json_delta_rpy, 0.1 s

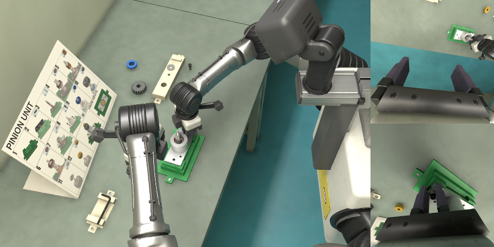R 432 -291 68, 0 0 -100, -47 88 0, 18. L 492 6 399, 4 -8 -100, -29 -96 6, 94. Base. Camera 320 497 1285, 9 -55 -83, -100 -6 -6

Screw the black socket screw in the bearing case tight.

{"right": {"position": {"x": 2.3, "y": -2.2, "z": 0.2}, "rotation": {"roll": 0.3, "pitch": 0.2, "yaw": 12.3}}}
